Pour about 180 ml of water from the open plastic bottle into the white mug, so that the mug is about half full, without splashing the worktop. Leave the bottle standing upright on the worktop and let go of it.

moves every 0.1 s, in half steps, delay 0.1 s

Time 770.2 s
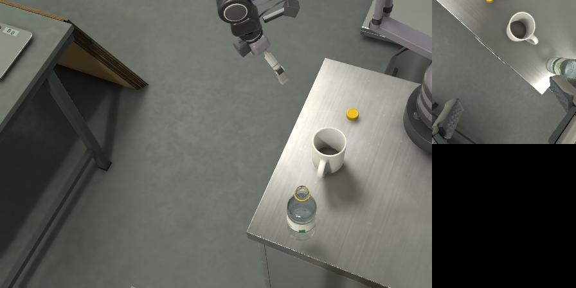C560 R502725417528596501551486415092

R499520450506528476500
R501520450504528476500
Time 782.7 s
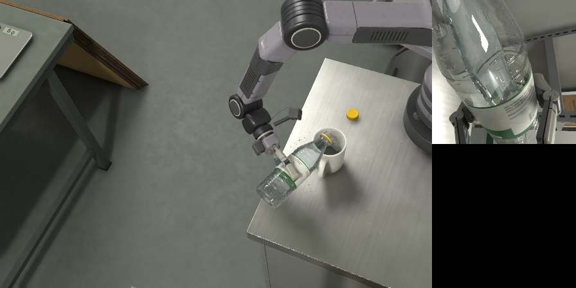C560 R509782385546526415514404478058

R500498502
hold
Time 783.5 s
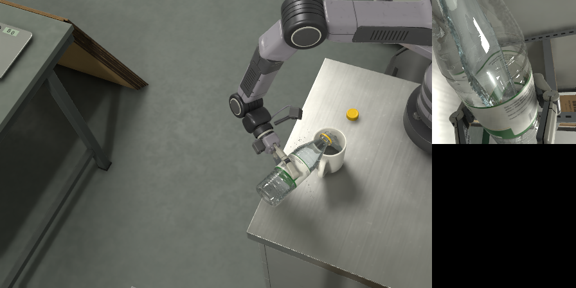C560 R509781385545525415516403480058

R500498500498500502500
hold
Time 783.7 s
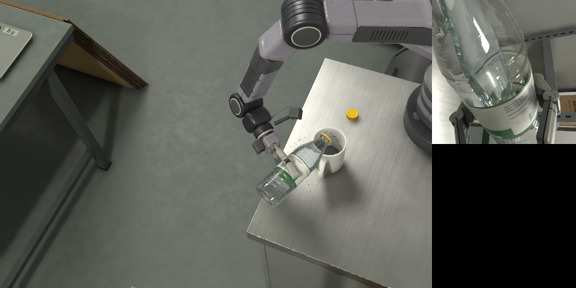C560 R509781385545525414516403480058

R500498500
hold
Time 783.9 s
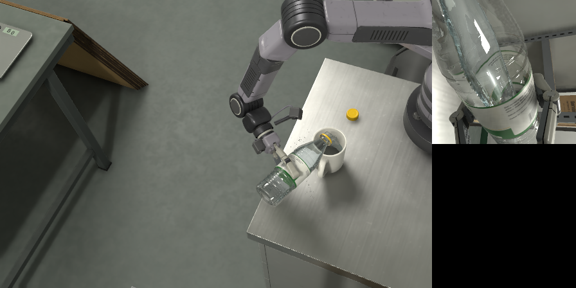C560 R509781385545525414517403481058

R500496500500500502500
hold
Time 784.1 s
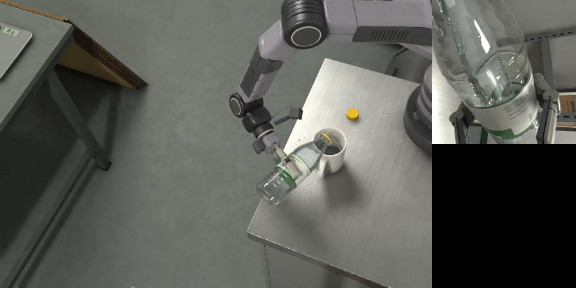C560 R509781385545525414517403481058

hold
R500498502498500500500
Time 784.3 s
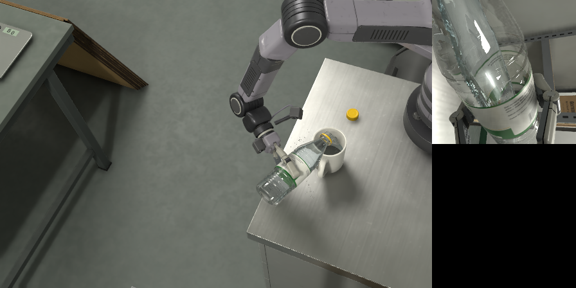C560 R509781385545525414518404481058

R500496500498500502500
R500498500
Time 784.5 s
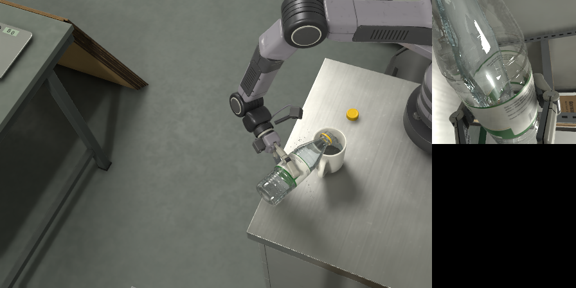C560 R509781385545525414518403482058

R500506500504500496500
R498514500509500489500
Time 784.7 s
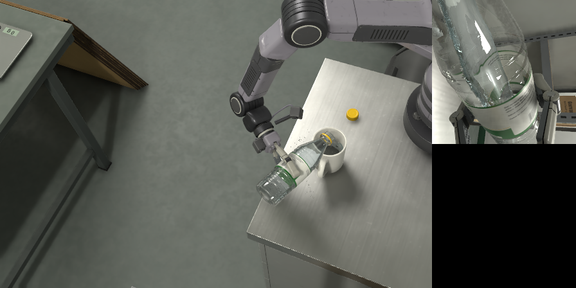C560 R510781385545525414518403482058

R500520500517500481500
R502524500522500477500
